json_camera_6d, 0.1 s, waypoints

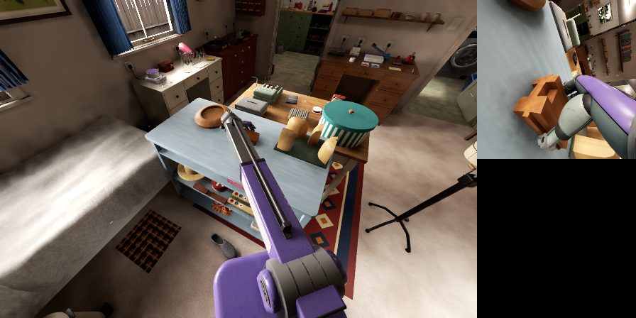R 60 -154 1094, 43 71 56, 37 -70 61, 92, tips 15 -7 123, 21 102 119, 4 99 123, -12 98 119, -29 96 101. Base. Head -12 49. Camera 754, 0 -66 -75
{"arm": {"position": [0.060, -0.154, 1.094], "rotation": [-0.826, 0.057, 0.560, 0.367, -0.701, 0.612], "gripper": 0.092, "thumb": [0.015, -0.007, 0.123], "index": [0.021, 0.102, 0.119], "middle": [0.004, 0.099, 0.123], "ring": [-0.012, 0.098, 0.119], "little": [-0.029, 0.096, 0.101]}, "base": [0.000, 0.000, 0.000], "head": [-0.201, 0.849]}

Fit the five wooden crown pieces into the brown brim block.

{"arm": {"position": [0.060, -0.163, 1.084], "rotation": [-0.826, 0.045, 0.562, 0.370, -0.709, 0.600], "gripper": 0.077, "thumb": [0.016, 0.027, 0.123], "index": [0.021, 0.086, 0.123], "middle": [0.004, 0.086, 0.123], "ring": [-0.012, 0.097, 0.119], "little": [-0.029, 0.095, 0.102]}, "base": [0.000, -0.001, 0.000], "head": [-0.201, 0.844]}
